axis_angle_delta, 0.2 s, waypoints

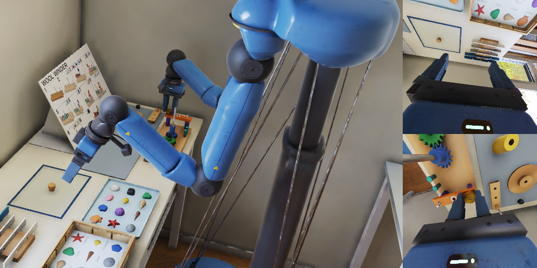R 388 -440 97, 0 0 -100, 100 -10 0, 27. L 482 286 248, 43 0 -90, 0 100 0, 94. Base. Camera 31 1371 1071, 10 -86 -50, -97 -20 15

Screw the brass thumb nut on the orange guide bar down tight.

right position: 0.0 0.0 -0.3; rotation: 0.00 0.00 -1.00 30.0; gripper: 0.0
left position: 0.0 0.0 0.0
base: 0.0 0.0 0.0
